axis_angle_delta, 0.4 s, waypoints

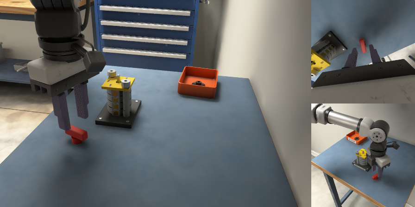R 589 -354 57, 0 0 -100, -69 -72 0, 36. Camera 627 -784 322, 23 84 -49, 97 -25 3

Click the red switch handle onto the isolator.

position: 0.0 0.0 -3.0; rotation: 0.37 0.92 -0.11 0.1
